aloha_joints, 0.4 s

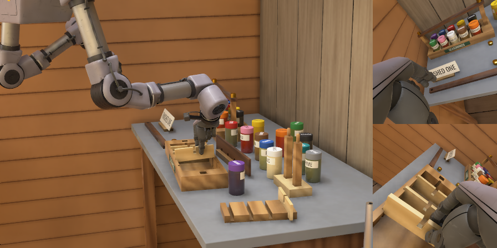R joints 2 14 89 53 -75 -70, 430 -249 76, 3 8 -100, 42 90 9, 2, tips 15 38 124, 21 54 126, 5 54 125, -12 43 55, -28 40 51. L joints -13 12 135 8 -85 8, 385 300 266, 0 0 -100, -100 0 0, 96, tips 15 12 123, 26 -105 124, 5 -106 125, -16 -106 122, -40 -102 103. Torso joints 654. Base. Camera -603 -1616 588, 56 79 -24, 81 -59 -3
[-0.219, 0.205, 2.351, 0.133, -1.476, 0.144, 1.00, 0.015, 0.012, 0.123, 0.026, -0.105, 0.124, 0.005, -0.106, 0.125, -0.016, -0.106, 0.122, -0.040, -0.102, 0.103, 0.039, 0.249, 1.550, 0.932, -1.308, -1.225, 0.02, 0.015, 0.038, 0.124, 0.021, 0.054, 0.126, 0.005, 0.054, 0.125, -0.012, 0.043, 0.055, -0.028, 0.040, 0.051, 0.654, 0.000, 0.000, 0.000]

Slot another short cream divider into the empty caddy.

[-0.218, 0.204, 2.351, 0.132, -1.476, 0.144, 1.00, 0.015, 0.012, 0.123, 0.026, -0.105, 0.124, 0.005, -0.106, 0.125, -0.016, -0.106, 0.122, -0.040, -0.102, 0.103, 0.053, 0.247, 1.523, 0.938, -1.310, -1.232, 0.00, 0.021, 0.072, 0.107, 0.019, 0.031, 0.115, 0.005, 0.039, 0.115, -0.012, 0.043, 0.055, -0.028, 0.040, 0.051, 0.654, 0.000, 0.000, 0.000]
